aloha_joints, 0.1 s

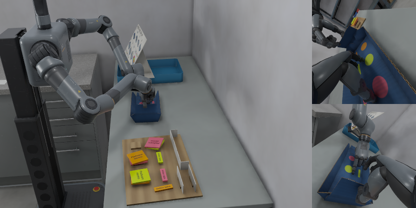R joints 35 41 -53 107 66 -49 -17, 514 12 99, 3 15 -99, 29 94 15, 33, tips 17 12 110, 27 80 112, 6 44 75, -13 40 67. L joints 66 64 -106 106 72 -7 -30, 521 147 15, 31 1 -95, -7 100 -1, 71, tips 17 12 122, 29 -108 123, 6 -44 75, -13 -40 67. Torso joints 769. Base. Camera 454 -1511 909, 6 88 -47, 100 -9 -3
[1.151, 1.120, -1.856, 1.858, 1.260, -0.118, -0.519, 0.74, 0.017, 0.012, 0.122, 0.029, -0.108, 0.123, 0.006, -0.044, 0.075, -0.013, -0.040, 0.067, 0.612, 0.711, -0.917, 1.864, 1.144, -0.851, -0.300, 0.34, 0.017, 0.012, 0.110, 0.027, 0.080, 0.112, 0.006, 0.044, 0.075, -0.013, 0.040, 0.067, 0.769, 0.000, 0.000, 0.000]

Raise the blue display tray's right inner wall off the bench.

[1.123, 1.089, -1.850, 1.809, 1.248, -0.125, -0.506, 0.59, 0.024, 0.008, 0.122, 0.029, -0.106, 0.123, 0.006, -0.044, 0.075, -0.013, -0.040, 0.067, 0.620, 0.703, -0.918, 1.846, 1.156, -0.852, -0.308, 0.34, 0.017, 0.012, 0.110, 0.027, 0.080, 0.112, 0.006, 0.044, 0.075, -0.013, 0.040, 0.067, 0.768, 0.000, 0.000, 0.000]
